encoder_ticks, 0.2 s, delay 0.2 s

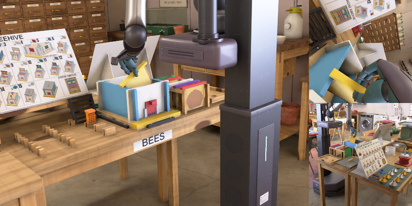R joints -19 49 19 133 64 -68 -47, 413 70 195, 17 -53 -83, 98 5 17, 13, tips 15 32 124, 24 60 125, 7 60 126, -10 40 63, -21 39 57. Torso joints 812. Base. Camera -789 969 501, 74 -62 -28, -65 -76 -5
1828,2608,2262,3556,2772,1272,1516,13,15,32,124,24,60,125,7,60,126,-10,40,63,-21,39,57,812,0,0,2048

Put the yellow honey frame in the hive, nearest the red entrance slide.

1868,2538,2278,3586,2762,1334,1509,0,17,49,119,23,53,123,5,51,121,-10,40,58,-20,39,53,812,0,0,2048
